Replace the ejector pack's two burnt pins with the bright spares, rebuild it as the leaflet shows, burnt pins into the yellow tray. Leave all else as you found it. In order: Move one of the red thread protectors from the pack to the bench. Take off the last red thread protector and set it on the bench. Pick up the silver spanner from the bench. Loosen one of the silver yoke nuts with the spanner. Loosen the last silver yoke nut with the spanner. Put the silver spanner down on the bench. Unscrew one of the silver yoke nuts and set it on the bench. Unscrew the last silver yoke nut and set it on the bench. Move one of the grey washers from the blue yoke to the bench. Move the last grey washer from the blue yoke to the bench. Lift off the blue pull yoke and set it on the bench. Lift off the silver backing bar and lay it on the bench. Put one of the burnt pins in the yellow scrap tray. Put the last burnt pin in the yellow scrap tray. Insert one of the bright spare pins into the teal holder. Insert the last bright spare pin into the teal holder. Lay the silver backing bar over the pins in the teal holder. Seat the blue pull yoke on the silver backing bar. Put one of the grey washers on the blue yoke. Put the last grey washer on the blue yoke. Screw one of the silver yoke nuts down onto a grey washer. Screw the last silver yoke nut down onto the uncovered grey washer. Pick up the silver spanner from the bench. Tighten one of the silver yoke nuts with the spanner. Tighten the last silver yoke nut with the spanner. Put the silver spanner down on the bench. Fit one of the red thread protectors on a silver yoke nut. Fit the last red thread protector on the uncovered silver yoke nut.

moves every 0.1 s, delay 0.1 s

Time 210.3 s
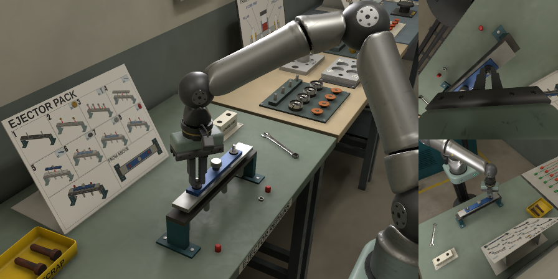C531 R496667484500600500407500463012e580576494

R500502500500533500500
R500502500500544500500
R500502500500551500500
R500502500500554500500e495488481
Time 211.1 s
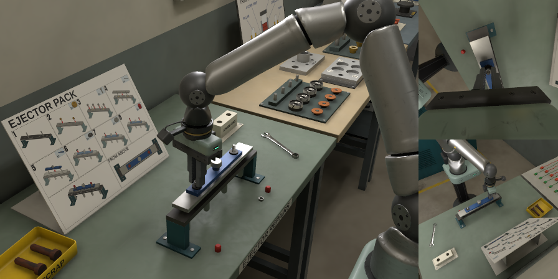C531 R496667484499600500435500576013e576567480

R500501500500554500500
R500501500500554500500
R500501500500554500500
R500501500500554500500
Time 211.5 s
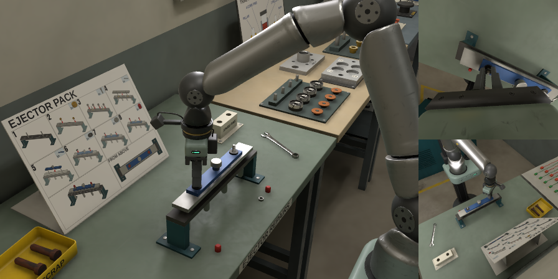C531 R496667484500600500512500599013e574563472

R500501499500553500500e495497488
R500501499500553499500
R500501499500553500500
R500501499500554500500
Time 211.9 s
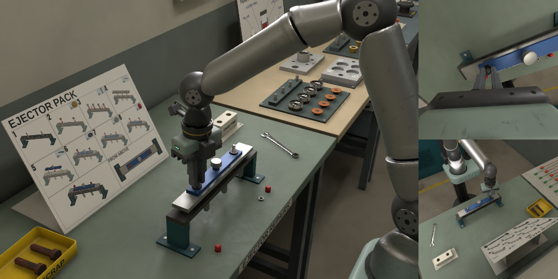C531 R496667484500600500581500559013e571562466

R500501499500554500500
R500501499500553500500
R500501499500553500500e496499493
R500501499500554500500
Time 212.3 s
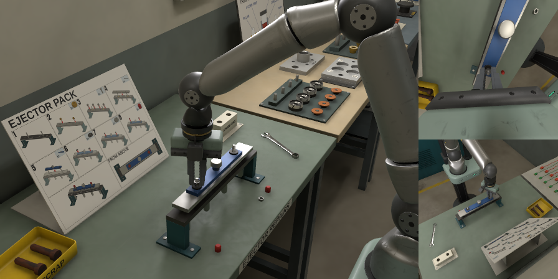C531 R496667484500600500598500481013e569560460

R500501499500553500500
R500501499500553500500
R500501499500552500500
R500501499500542500500
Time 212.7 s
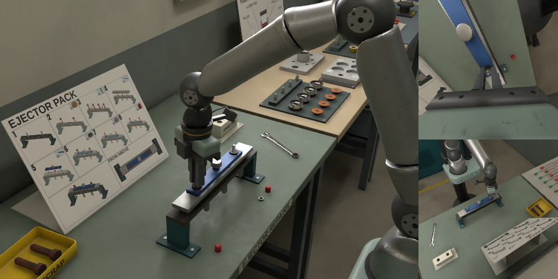C531 R496667484500600500553500415013e567560457

R500501499500530500510
R500501500500516500508
R499500500500502500500
R500500500500485500500
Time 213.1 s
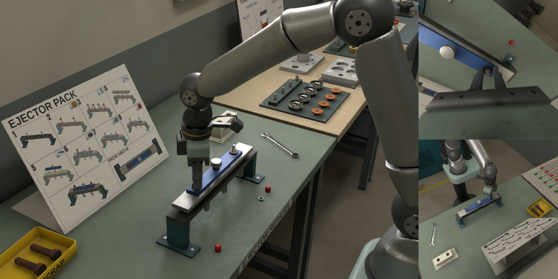C531 R496667484500600500507500400022e566560454

R500500500500470500500
R500500500500458500500e505501510
R500500500500451500500
R500500501499449500500
